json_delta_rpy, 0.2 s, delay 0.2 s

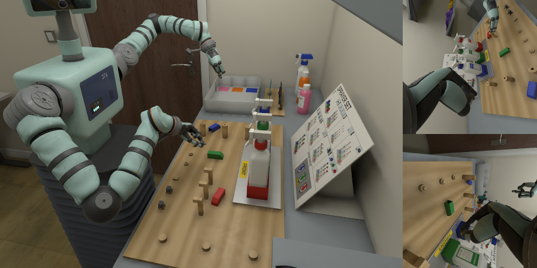R 412 30 130, 70 0 -71, 0 100 -1, 4, tips 13 28 104, 13 53 105, 6 37 55. L 428 337 270, 28 20 -94, -57 82 0, 0, tips 18 -37 67, 14 -40 105, 5 -37 62. Base. Camera 635 -724 647, -24 82 -52, 97 24 -5

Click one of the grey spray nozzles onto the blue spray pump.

{"right": {"position": {"x": 33.4, "y": 28.4, "z": 25.8}, "grip": 0.00, "middle": {"middle_x": 0.0, "middle_y": 1.0, "middle_z": -0.5}}}
